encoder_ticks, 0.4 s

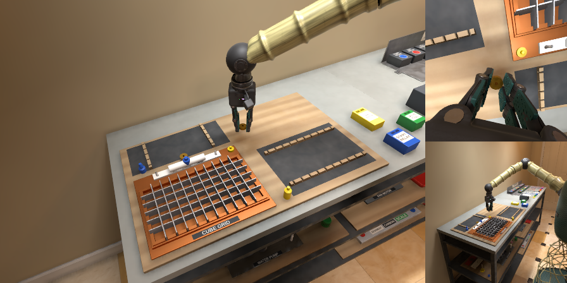R joints 125 39 38 96 -64 -62 -91, 788 -293 938, 0 0 -100, 78 63 0, 23. Torso joints 618. Base. Camera 340 217 1490, 57 -47 -68, -69 -71 -9
3469,2493,2482,3145,1325,1340,1013,23,618,0,0,2048

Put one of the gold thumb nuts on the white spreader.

3414,2445,2576,3144,1301,1314,620,0,617,0,0,2048
